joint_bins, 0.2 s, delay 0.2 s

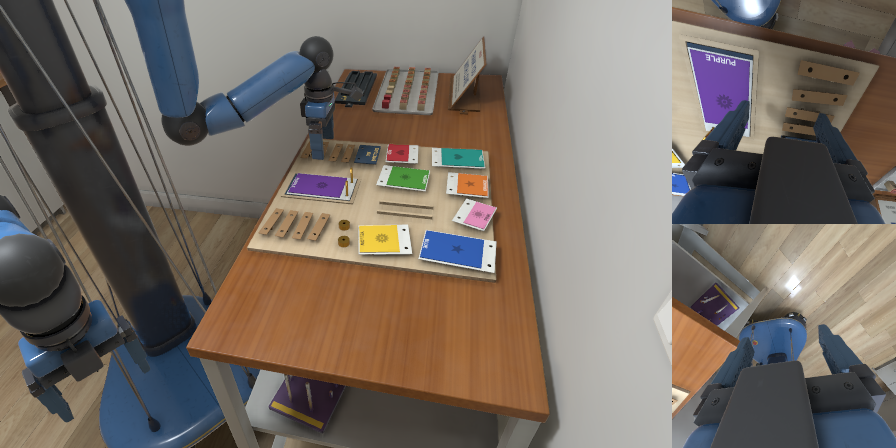R joints -7 9 105 0 -114 7, 474 -166 90, 0 0 -100, 0 -100 0, 94. L joints 74 -10 122 0 -112 142, 160 484 72, 0 0 -100, -59 81 0, 94. Torso joints 730. Base. Camera 940 -117 626, -60 48 -64, 66 75 -5

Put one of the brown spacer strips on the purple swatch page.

128 128 128 128 128 128 255 148 127 124 128 133 108 255 128 128 128 128
